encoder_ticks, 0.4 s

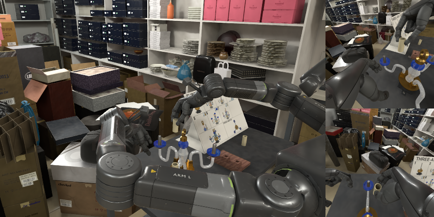R joints 110 8 -84 81 66 -74 96, 588 115 248, 6 43 -90, 99 -17 -1, 15, tips 15 32 124, 24 62 125, 6 61 125, -10 43 56, -22 42 51. L joints 110 58 -100 80 129 -56 -4, 572 257 173, -22 -45 -87, -90 44 0, 65, tips 15 -7 125, 24 -87 126, 7 -86 126, -10 -40 66, -22 -39 60. Torso joints 200. Base. Camera -192 635 666, 81 -47 -36, -50 -87 1
3305,2138,1092,2968,2794,1211,3135,15,15,32,124,24,62,125,6,61,125,-10,43,56,-22,42,51,3301,2711,906,2961,3510,1408,2001,65,15,-7,125,24,-87,126,7,-86,126,-10,-40,66,-22,-39,60,200,0,0,2048

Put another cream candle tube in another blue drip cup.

3276,2001,1077,2737,2756,1256,3100,0,16,42,121,23,57,124,6,57,123,-10,43,56,-21,41,52,3302,2711,905,2964,3509,1409,2003,65,15,-7,125,24,-87,126,7,-86,126,-10,-40,66,-21,-39,60,200,0,0,2048
